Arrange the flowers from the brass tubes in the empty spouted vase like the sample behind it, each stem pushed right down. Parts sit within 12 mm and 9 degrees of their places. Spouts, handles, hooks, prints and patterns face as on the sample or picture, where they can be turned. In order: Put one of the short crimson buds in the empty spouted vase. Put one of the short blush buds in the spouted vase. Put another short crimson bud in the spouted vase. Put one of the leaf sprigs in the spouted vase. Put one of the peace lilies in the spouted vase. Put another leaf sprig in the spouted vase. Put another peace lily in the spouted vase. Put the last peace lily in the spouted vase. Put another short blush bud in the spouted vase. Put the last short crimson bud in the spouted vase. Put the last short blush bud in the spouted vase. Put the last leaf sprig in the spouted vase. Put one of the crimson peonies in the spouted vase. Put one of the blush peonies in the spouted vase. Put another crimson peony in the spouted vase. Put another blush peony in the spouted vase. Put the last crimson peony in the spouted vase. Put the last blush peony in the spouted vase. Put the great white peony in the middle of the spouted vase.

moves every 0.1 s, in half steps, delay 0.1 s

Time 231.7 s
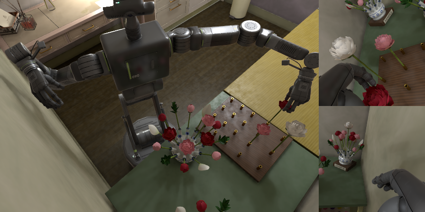C556 R390668378550586491526475407096t515488623i521606624m504606625r487607622l472604602e351705432 L649707385500600500537500593054t515487624i524417625m507418625r490458557l478459552e604660457

L446402496497508501500
L430408496496514500500e496484531
L419416497495520502500t501485498i499508499m499508499r500499500e493486532
L412422496495524502500
L410430497493528501500
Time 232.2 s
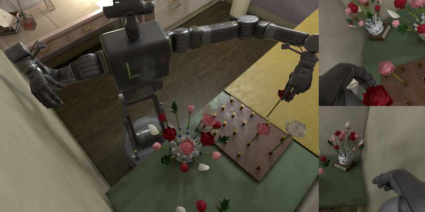C556 R390668378551586491526475407096t515488623i521606624m504606625r487607622l472604602e351705432 L635684385500600497545503589052t515486624i523419625m507419625r490457556l478458551e603656464

L405432497493530501500
L401438497493530501500
L399442496491530500500
L396448497491530500500
L392452497491530500500
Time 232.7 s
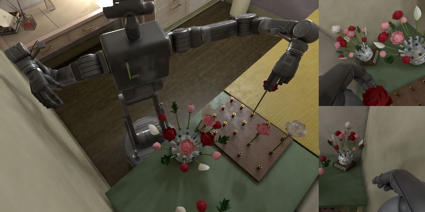C556 R390668378551586491526475407096t515488623i521606624m504606625r487607622l472604602e351705432 L608666385499599489568509573050t515485624i523420625m506420625r490457556l478458551e602655468

L390460496491528500500t501485498i500508499m500508499
L390466496492528498500
L388474495492530498500
L388482495492530498500
L384490495492530498500e500486491
